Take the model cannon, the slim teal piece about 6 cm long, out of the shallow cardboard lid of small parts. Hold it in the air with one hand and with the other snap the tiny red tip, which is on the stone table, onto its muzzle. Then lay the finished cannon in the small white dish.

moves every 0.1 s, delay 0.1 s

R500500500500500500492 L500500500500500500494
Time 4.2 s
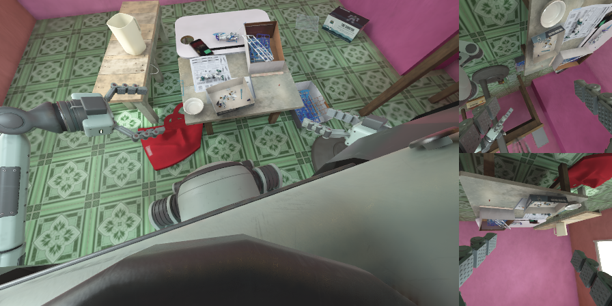C569 R566598320445542572416472453116e573575195 L446589321569553549457475587116e396587211

R500501505500500499500 L503501503
R499502514501499498474 L508502507501500501480
R499506528504497491500 L516505516503501504500
R498510542509494480460 L526508525507503508467
R498512548512491471500 L533512531511506514500
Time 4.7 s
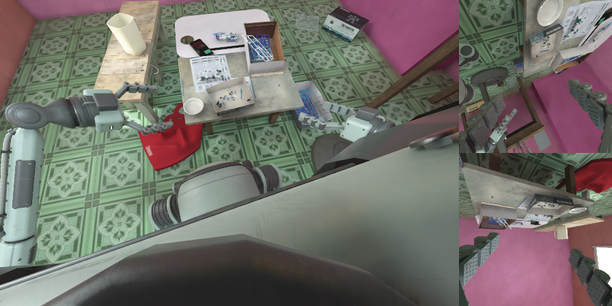C569 R566600329447545572416483449106e577578201 L451591326567554550460470587097e397588215

R498511546512488466465 L537514534515508520477
R499511541512487464500 L537515534517510524500
R499512538512486464484 L536516533518512526482
R499512536510484464500 L534517531518513527500
R499512534508483464485 L533517529517513528484
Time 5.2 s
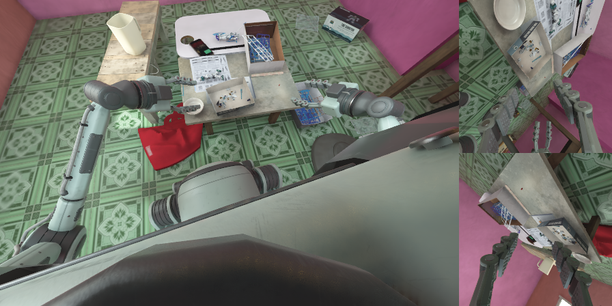C569 R565607355464559572446550432055e594587227 L473600345551564557500433575057e407593240

R499511533507483464500 L532516528516514528500
R499512532506482464485 L530517528515515529483
R499513531504481465500 L529518528514515529500
R500514530503480465485 L529519527513515529482
R500514530501479466500e522483550 L529520527511516530500
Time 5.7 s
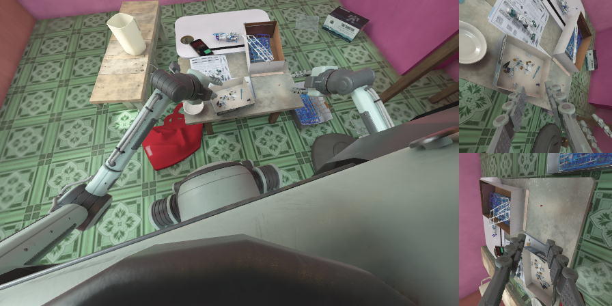C569 R564613371482570569506571430033e603585247 L488609359533569564551430550033e415592255

R499515530499478466484 L529521527510516531483
R499516530498477467500 L529522527509517530500
R500518530497477468500 L528525528507517530500e528482538
R501520531495477468500 L528528530506517530500e534480538
R500523531494476468500 L529532530505516530500e542480534
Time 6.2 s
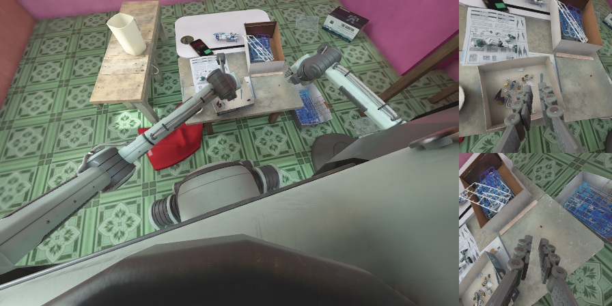C569 R564623390503578562577538449014e610576280 L506623376511571569595471514012e433583280

R500529532493477471500 L525534528503514525500
R500536533492479476500 L520535526501510518500
R500534526494486484500 L512530520500506511500
R500526515498494493500 L506521512
R499515506 L501512506
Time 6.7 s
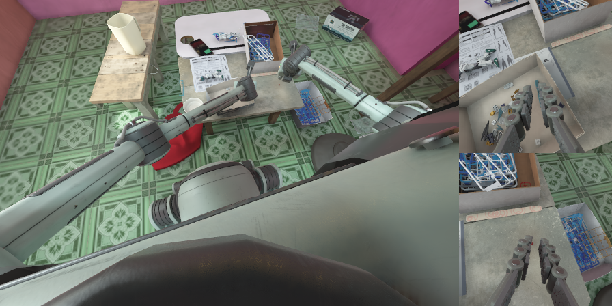C569 R565638404516581557596500473014e600576296 L515638388501571570600500498012e452576288

R498507502500499500500
L500501500
hold
hold
hold
R500507502 L500506503
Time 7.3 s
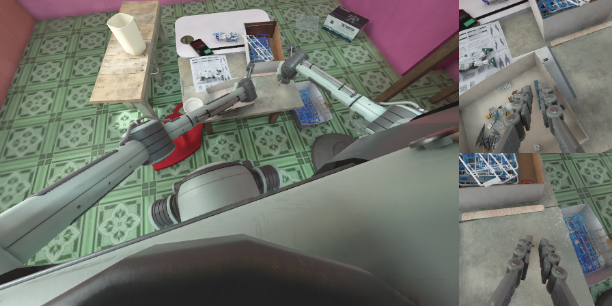C569 R565641405515581557597500474014e598577298 L515640389501571570600500498012e455575288

R501513504499500501500 L500512507501501500500
R501516504 L500515507
R501515504 L500515504
R500513502 L500513502
R500509501 L501509501
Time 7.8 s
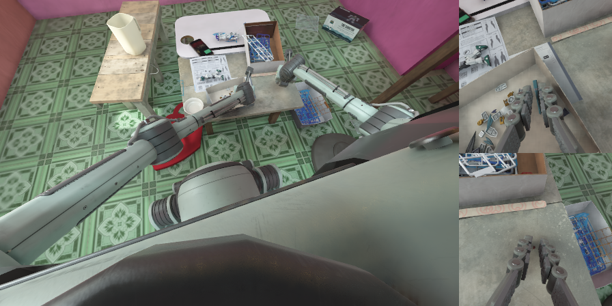C569 R566648407515582556597500474014e594579299 L515648391502570571600500497012e461574288

R500505500 L500505500
hold
L500501500
R500501500500501500486 L500501500499500500494
L500501500499500500494
L500501500500500500494
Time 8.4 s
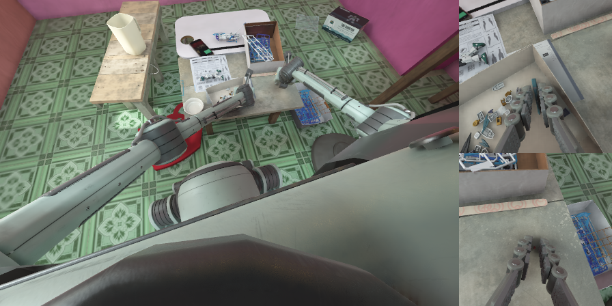C569 R566649407515581556596500474014e593580299 L515649392502571571600500497012e463574288

hold
hold
L500501500500500500494
hold
hold
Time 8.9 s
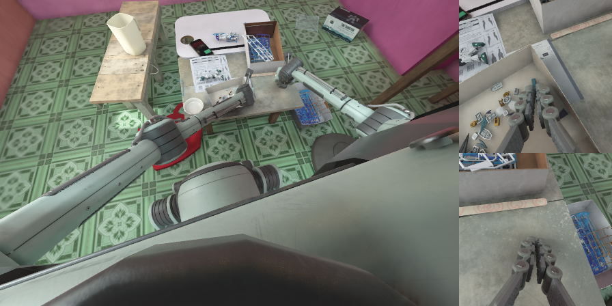C569 R566649407515581556596500473003e593580299 L515649392502571571600500497004e463574288

hold
hold
R499493498 L500494500
R497483496500499500500 L499486500
R491469490501497499500 L498473500499500499500e479498505
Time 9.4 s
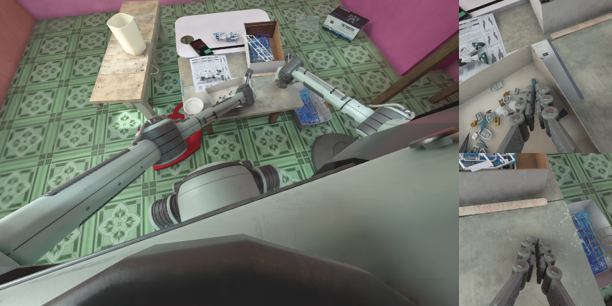C569 R565649407515581556596500473003e594579298 L515648391502571571600500497003e462574288

R483461483503494498500 L497464498498500496500e471497506
R475459477506489497500 L495461496493500489500e465498505
R468462473509484495500 L493465495488499482500e464498503
R463468469512481492500 L492472495486499478500e468497502
R459472467514478491500 L493480494484499478500
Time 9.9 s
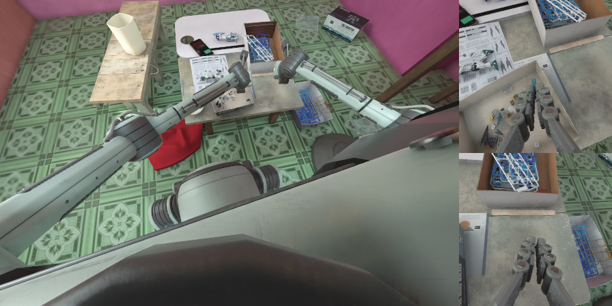C569 R553627395508573567600495493003e606574290 L513629389516577561598480500003e443573290

R456477466515477489500 L493488494482499479500
R454480466517477487500e507501487 L493491494481498479500
R452484466520477486500e501507487 L491494493481498480500
R452487467521478485500e495512486 L491496492481498482500
R450490468522480484500e488517486 L490498492481498484500
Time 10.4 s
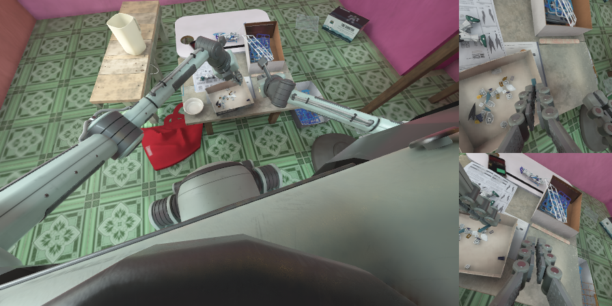C569 R528616377490549587590468528003e608576283 L508623386546582534583447516003e437572291

R451495471522482484500e483520488 L490500492482499487500
R456502478519486487500e480521491 L491501493488500491500
R464508487515490490500 L493501494494500496500
R478509498509494494500 L495502496497500499500
R490510505
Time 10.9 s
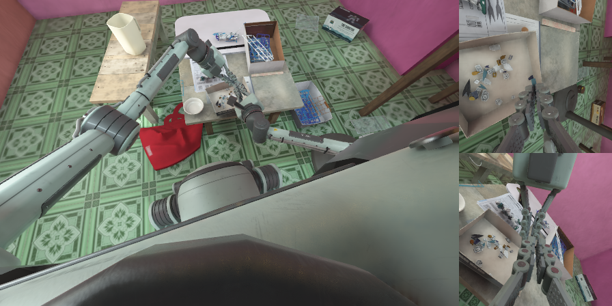C569 R505616365475522594570437533003e598586278 L504623382560578516573438530003e437570293

R498508506
R500504504
hold
hold
hold
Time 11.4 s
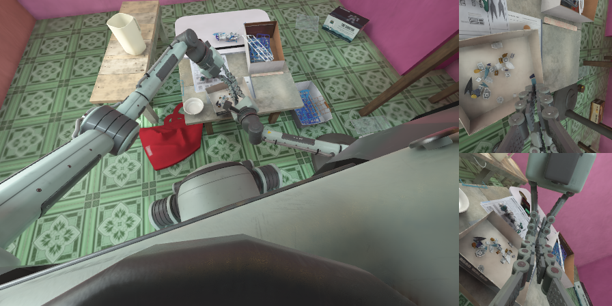C569 R504618368474521594569436533003e597587279 L503623382560578515573438530003e437570293

R501501502499500500500
R502501504498499501500
R502501505
R501501503
R501501502499500500500
R501501502
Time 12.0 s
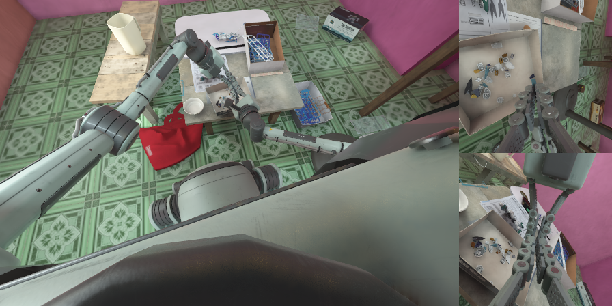C569 R505619369473522594570437535003e598586280 L503623382560579516573438530003e437570293

R500501502
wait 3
R501501501
L500499499
R501502502
R501502503
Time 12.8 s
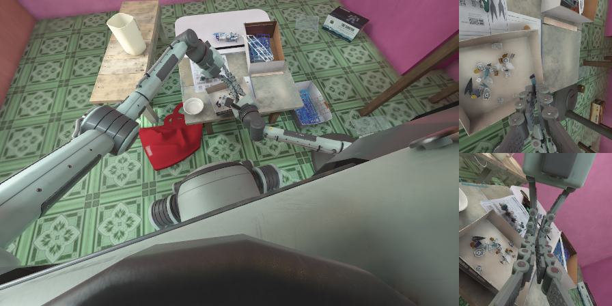C569 R505619370473523593570438535003e598586280 L503623382560579516573438530003e437570293

hold
R501501502
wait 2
R501501501
R501500501
R500500500
R500499500 L499500500
hold
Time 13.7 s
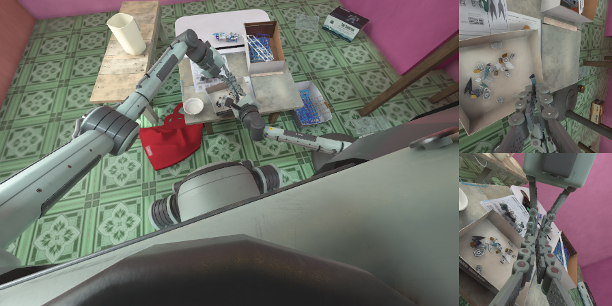C569 R505619370473523594570438535003e598586280 L504623382560579516573438530003e437570293

R500500500
hold
hold
R500500500500500500510
R500500500500500500508
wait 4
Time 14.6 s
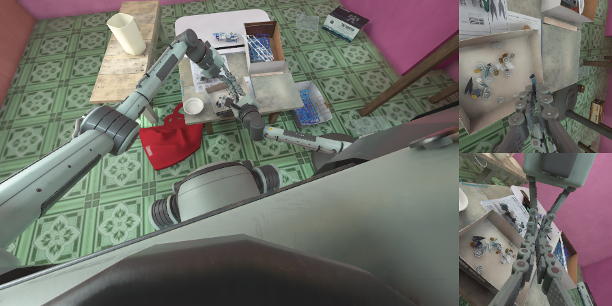C569 R505619370473523593570438536007e598586280 L503623382560579516573438530003e436570293

hold
hold
R500498496
R501494489
R506490478496500499525 L497499501502500501500
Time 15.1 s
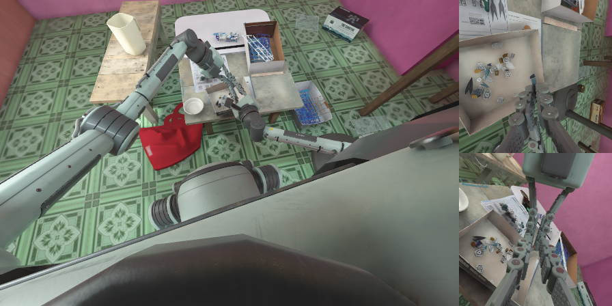C569 R505618368473523593570438536014e599585279 L503623382560578516573438530003e436570293

R512487467490499497500e524482497 L491497503505500503500
R514487465488499497536e525479499 L478497502512502508500
R511491473491500498500 L465498497520504514500
R507495485495500498500 L456501490524504519500
R503498495 L453504487525505522500
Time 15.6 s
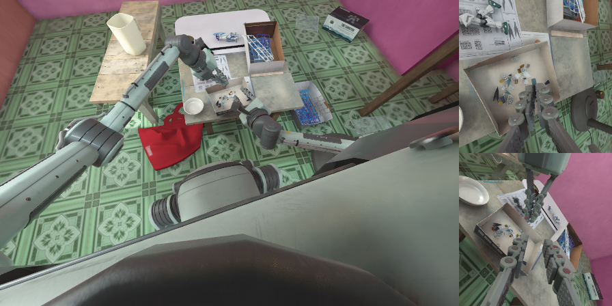C569 R511613353474539588567441546040e609577278 L489623381544582536585449511003e421576284

L451507485523506524500
L449511483522506526500
L451519483519505525500
R500500500 L455529484515503521500e478507468
L466532488509502514500
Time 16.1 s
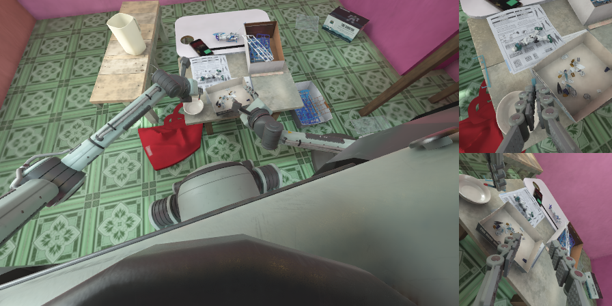C569 R511612353474539588566441546050e609577278 L464629373516576563599488490003e405580268

L482527493504501507500
L493518498
hold
L500501500
hold
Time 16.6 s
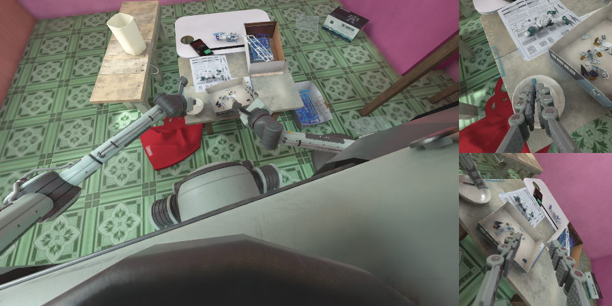C569 R511613353474539588567441546050e609577278 L457640370509573567599498489003e402582261

hold
L500505501
L500510501
L501512500
L501511500
L500510500
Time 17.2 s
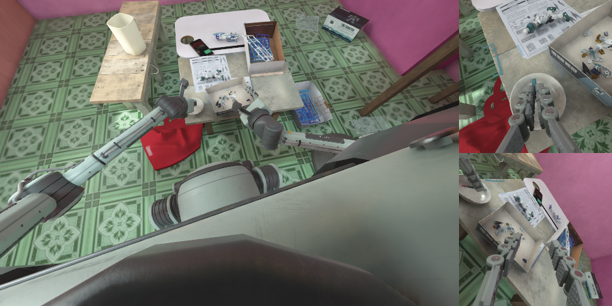C569 R511613353474539588567441546050e609577278 L457644371509573567599498489003e404584261

L500508500
L500505500
L500502500500500500510
L500500500500500500509
hold
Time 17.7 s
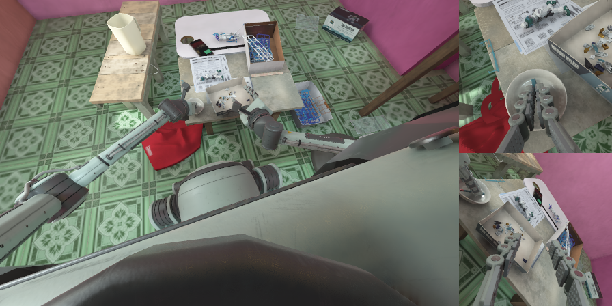C569 R511613353474539588567441546050e609577278 L457647371509573567599498489003e405584260

hold
hold
hold
hold
hold
L500494499
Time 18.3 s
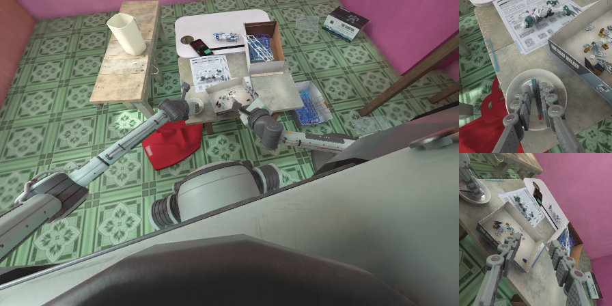C569 R511613353474539588567441546050e609577278 L457647371509573567599498489015e405584260

L500485498500500500513
L499473496
L498463492500500500540e483489499
L498458488500500500540e481488498
L498461486500500500534e483489496
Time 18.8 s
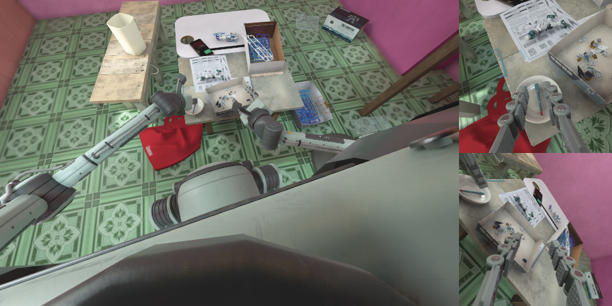C569 R511613353474539588567441546050e609577278 L456631367509573567599498489038e398580259

L499471490
L499482494
L500492498
hold
L500500500
